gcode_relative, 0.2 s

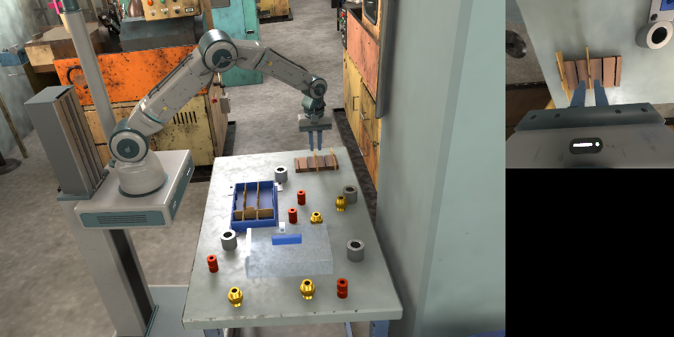R 624 210 80, 0 0 -100, -100 -7 0, 16. Base. Camera 598 -1079 796, -14 84 -52, 99 9 -11

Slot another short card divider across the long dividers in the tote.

G91 G1 X0.2 Y0.1 Z-9.1
